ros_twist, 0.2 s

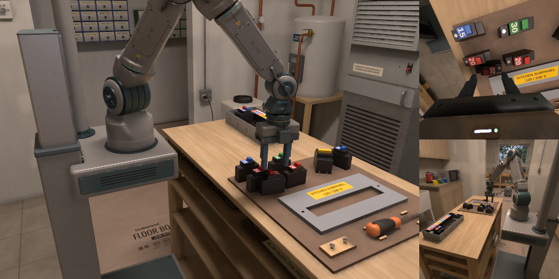R 402 -291 109, 0 0 -100, 99 -15 0, 56. Base. Camera -120 -970 521, 39 84 -38, 91 -42 0

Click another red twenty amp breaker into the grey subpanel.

twist: {linear: {x: 0.002, y: 0.011, z: -0.083}, angular: {x: 0.00, y: 0.00, z: -0.02}}
gripper: {position: 0.056}
cmd_vel: {linear: {x: 0.000, y: 0.000}, angular: {z: 0.00}}
